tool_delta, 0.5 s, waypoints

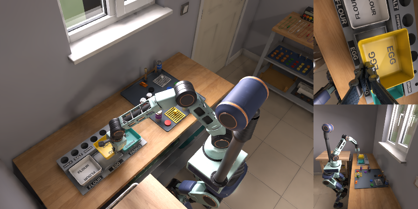R -184 1241 723, -12 98 13, -70 -17 69, 2. Base. Camera 1364, 3 76 65, 100 -4 0

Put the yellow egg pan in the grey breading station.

R526494538499501500498 B500500500
